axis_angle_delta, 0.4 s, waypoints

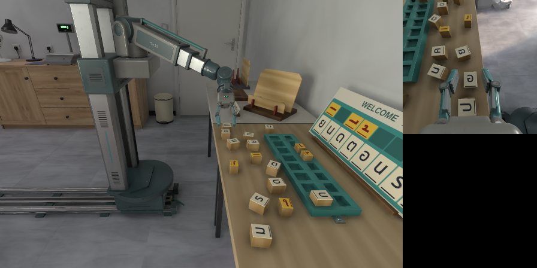R 504 -416 70, -2 -75 -66, -100 3 0, 50. Base. Camera 372 -1203 421, 3 89 -46, 100 -3 1

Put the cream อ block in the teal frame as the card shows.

position: 0.1 -0.1 -3.1; rotation: 0.60 0.64 -0.49 0.1
base: 0.0 0.0 0.0
